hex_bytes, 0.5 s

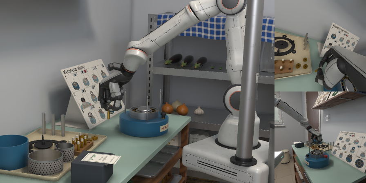R -107 482 1820, -4 100 -6, -63 2 78, 0, tips 25 53 154, 27 78 156, 9 64 89, -14 61 80, -31 59 73. Base. Camera 607, 0 21 98, 100 -2 0

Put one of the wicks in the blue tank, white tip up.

3E18F45AC8FE8AE6DEFFF800800800800800800800800800800800800800800800800800800
